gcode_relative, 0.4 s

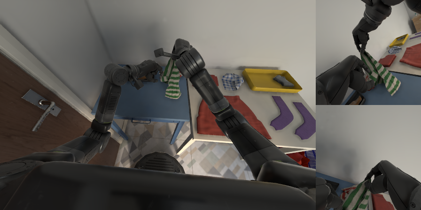R 575 -25 1067, 55 22 -80, 83 -14 54, 0, tips 13 41 123, 18 50 123, 6 45 63, -10 43 56, -22 41 51. L 502 41 991, 31 -42 -85, -67 54 -51, 14, tips 15 -27 124, 15 -67 125, 6 -44 75, -10 -40 66, -21 -39 60. Base. Head 5 55. Camera 82 7 1373, 54 5 -84, 9 -100 0

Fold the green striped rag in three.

T2 G91 G1 X15.7 Y-9.8 Z2.4 A-8.2 B7.1 C2.2 S14.2
